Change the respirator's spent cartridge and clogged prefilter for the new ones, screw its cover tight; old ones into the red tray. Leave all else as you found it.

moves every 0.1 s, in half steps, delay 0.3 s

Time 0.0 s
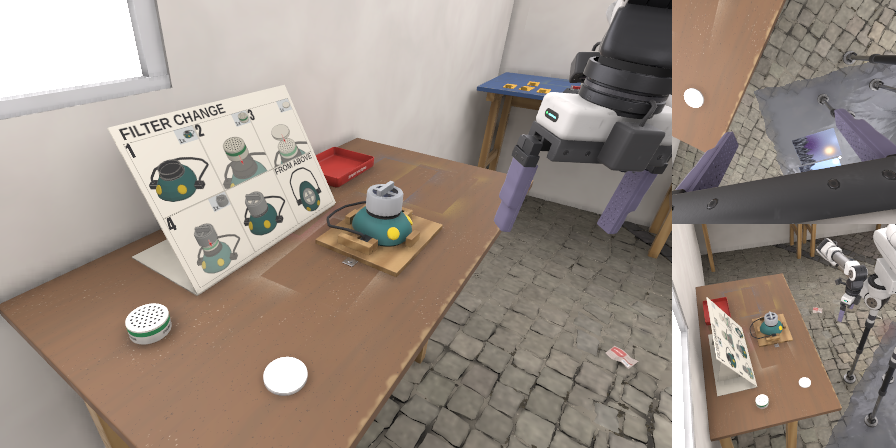C530 R558553341493599507599506510110e614515408

hold
B503497501
B511491504
B522482507
B533474510
B541467513
B546463515
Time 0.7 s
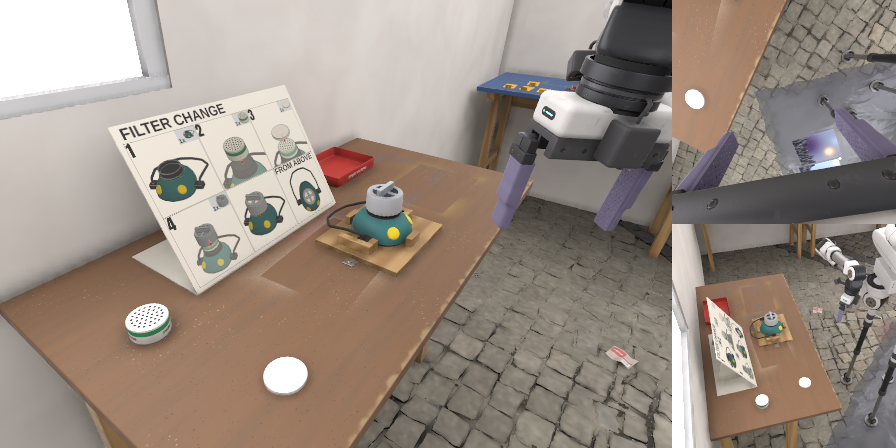C530 R558552344493599508599506510110e613515410

B548462516
B547464515
B542467513
B534473511
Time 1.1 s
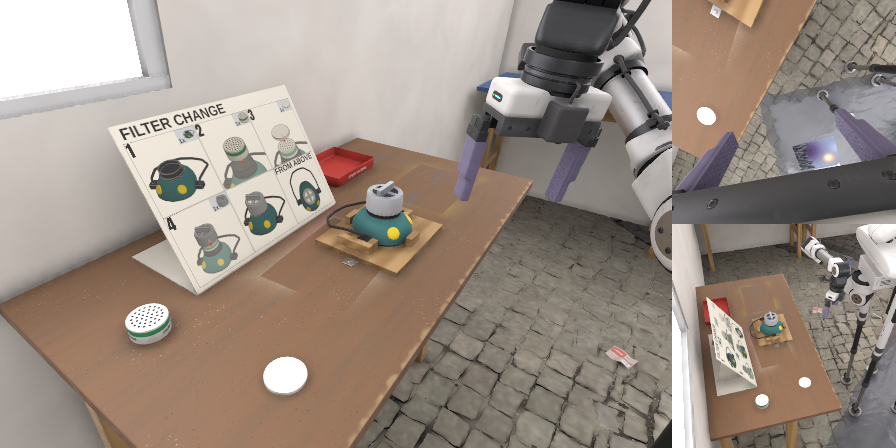C530 R552552361493599507599506514110e605515428

B523481508
B512490504
hold
hold
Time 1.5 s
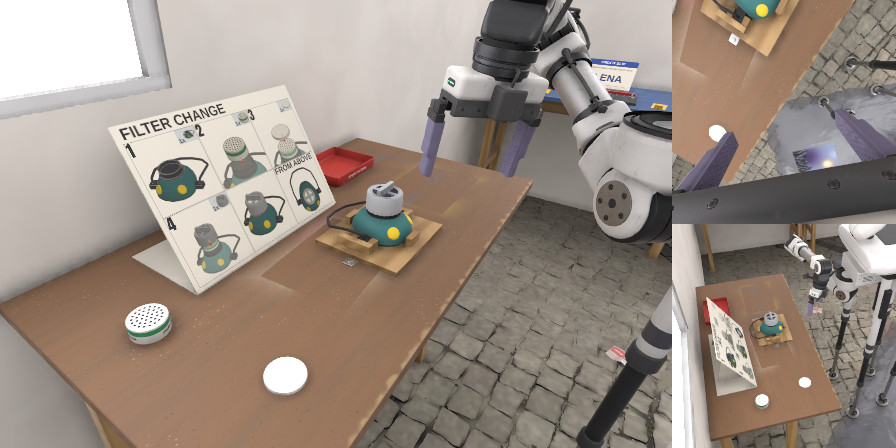C530 R545553378492599507598506518110e595515447

hold
hold
hold
R495506515500508500500
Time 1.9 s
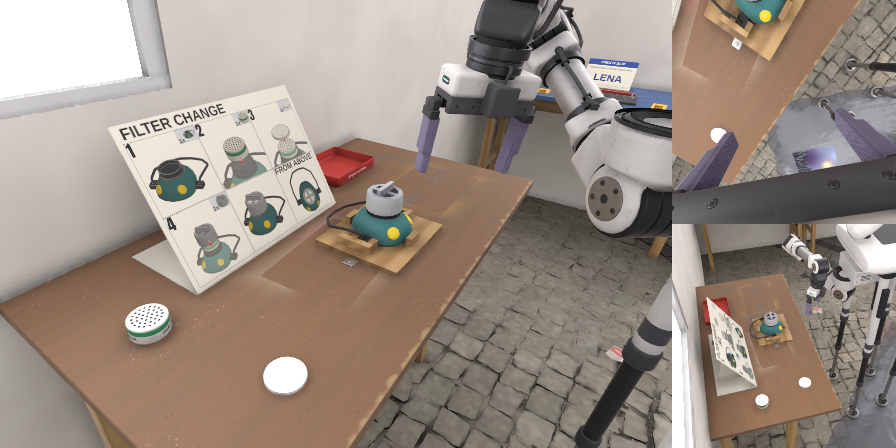C530 R544552379492599507598506518110e594515451

R490514535497516499500
R480524564494528499500
R473532582494536499500
R469536592494542499500e552538521
R469538595494544499500e547536517
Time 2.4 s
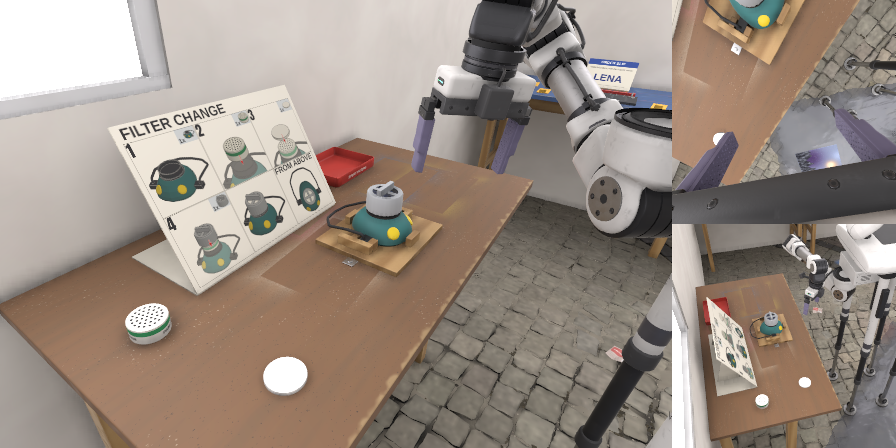C530 R543554382493600507599506513110e596516452

R468538597496544498500e543532515
R470538596497544499500e537526509
R470536596497544499500
R468536597496544498500
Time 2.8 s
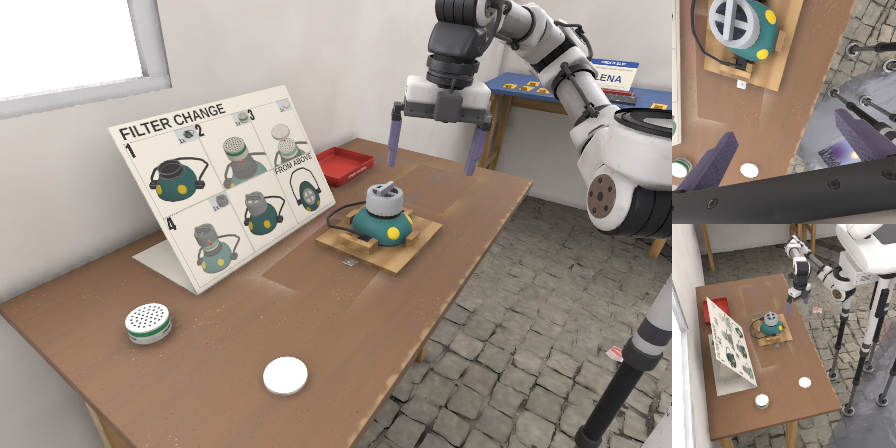C530 R538561400496600503599505485110e606524456

R468536597496544498500
R471536591499542498500
R478528572499532498500
R482520550499522498500
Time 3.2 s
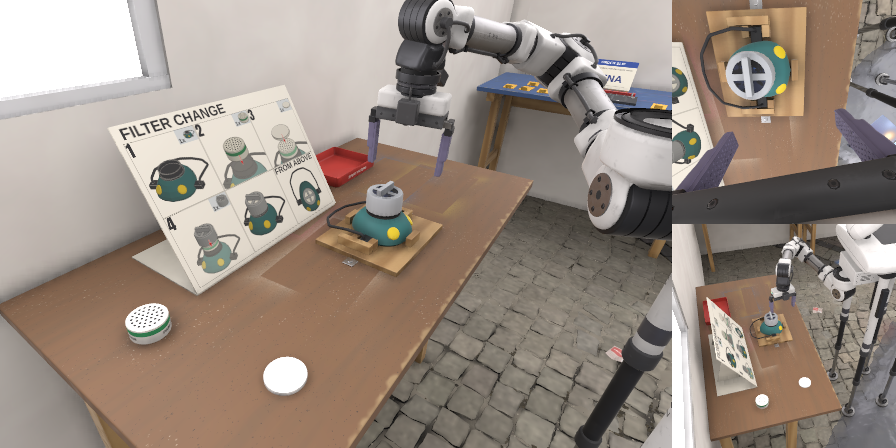C530 R532569420498600501589502455110e612529457

R489510527500512500500
hold
hold
hold
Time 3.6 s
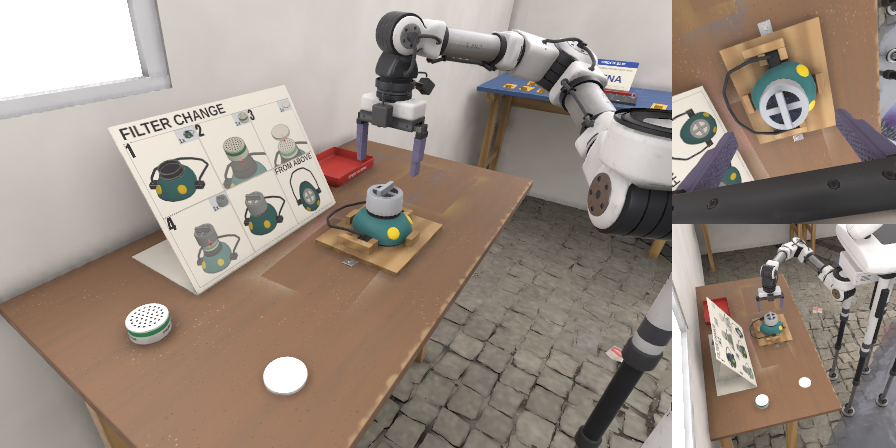C530 R527575435500600499576500435110e613530458

hold
hold
R501498497
hold
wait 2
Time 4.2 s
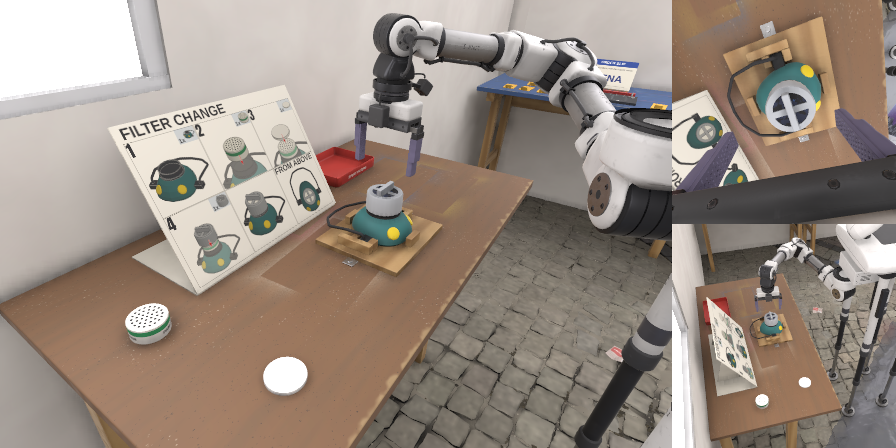C530 R527575436500600500575500434110e613530458

R501516497500500500490e499516506
R504532495
R507554493500498500500
R507566493
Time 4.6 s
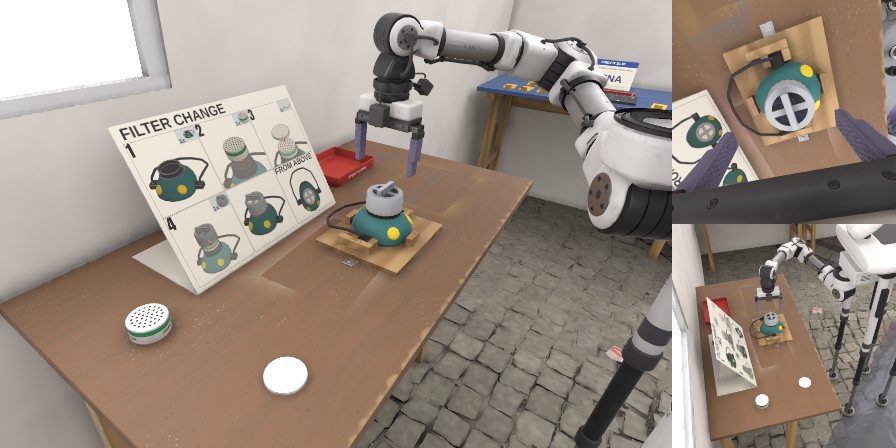C530 R527575436500600500575500434110e613530458

R506568494
R501560497
R500544500
R500528500
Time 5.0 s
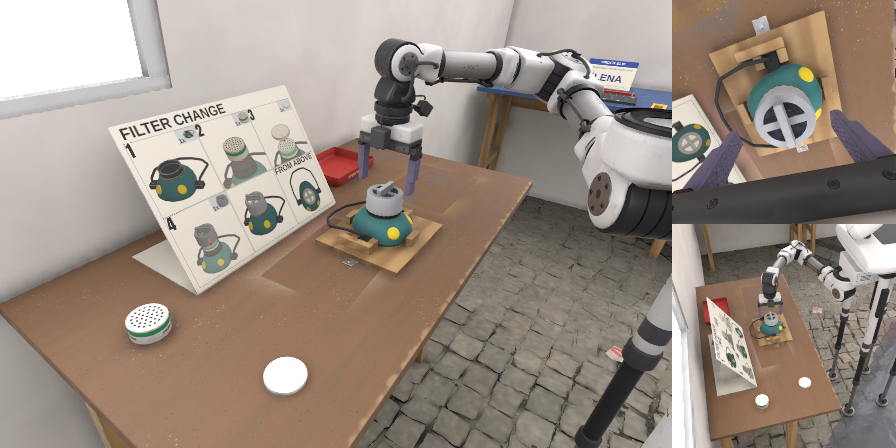C530 R528587435500600500576500434100e614536460

R500514500
hold
hold
R500498500500500500460
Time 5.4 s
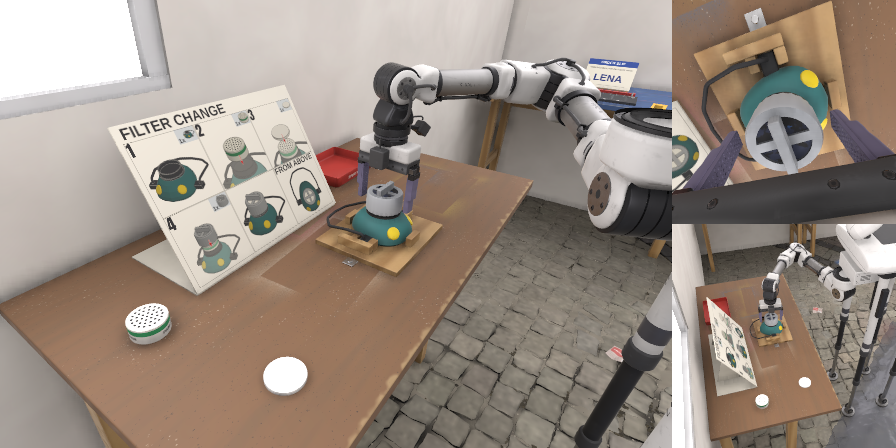C530 R528595434500600500576500434100e614540460

R500498500500500500460
R500500500500500500460
R500500500500500500460
R500500500500500500460
R500500500500500500490
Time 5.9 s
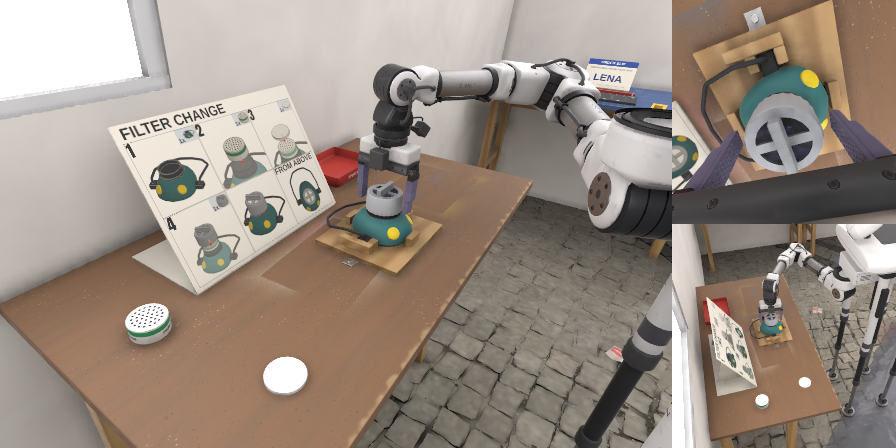C530 R528595434500600500576500434092e614540460

R500500500500494500490
R500500500500468500490
R500500500500440500500
R500500500502412499500e494528506
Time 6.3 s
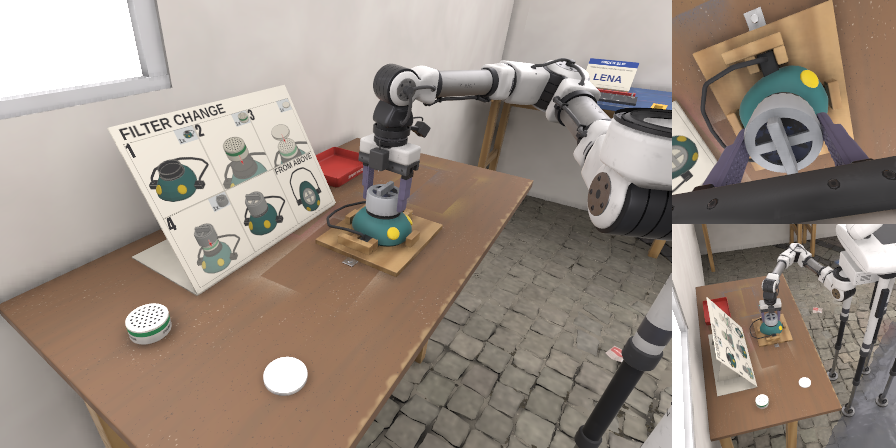C530 R528595434500600500576500434073e614540460

R500500500502396499500
R500500500502388499500
R500500500501388502500
R499500503501390502500
